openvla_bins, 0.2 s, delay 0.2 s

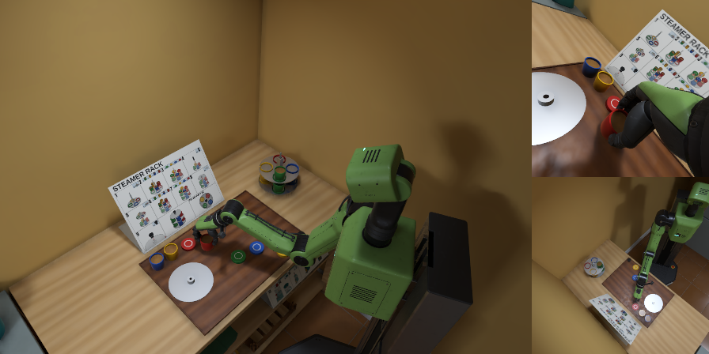R -228 242 1448, -4 72 69, -93 -28 23, 45, tips 15 16 124, 24 75 125, 6 76 125, -10 42 57. Base. Camera 1259, 4 -73 -69

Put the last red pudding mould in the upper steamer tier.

135 96 147 126 149 148 81 128 128 128 128 128 128 128 128 128 128 128 128 128 128 128
